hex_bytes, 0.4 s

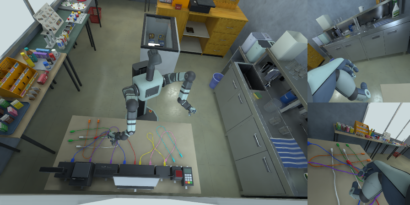R -240 1230 399, -35 89 -30, -66 -1 75, 9, tips 15 24 90, 15 55 91, 6 36 63, -8 34 56. L 538 1203 683, 20 91 -37, -87 -1 -49, 22, tips 14 -15 91, 13 -63 92, 6 -36 63, -8 -34 55. Base. Camera 1336, 10 83 55, 99 -12 0

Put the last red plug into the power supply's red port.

957BCD8F56B5815A86E238008008008008008008008008008008008008008057FE800800800BAC800800800800800800800800800800800800800800800
